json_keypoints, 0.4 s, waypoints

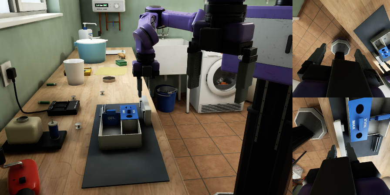R 399 -312 966, 0 0 -100, 82 -57 0, 34. L 575 82 1130, 0 0 -100, 0 -100 0, 94. Camera 967 309 1279, -63 -68 -37, -74 68 0
{"right": {"points": [398.8, -311.7, 1086.3, 376.4, -296.3, 966.3, 420.6, -327.1, 966.2]}, "left": {"points": [575.6, 82.4, 1249.8, 575.5, 25.5, 1129.8, 575.5, 139.5, 1129.8]}}

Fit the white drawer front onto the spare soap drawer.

{"right": {"points": [397.9, -312.1, 1066.1, 371.2, -293.8, 946.2, 423.7, -330.3, 946.0]}, "left": {"points": [575.4, 82.2, 1249.8, 575.3, 25.2, 1129.8, 575.5, 139.2, 1129.9]}}
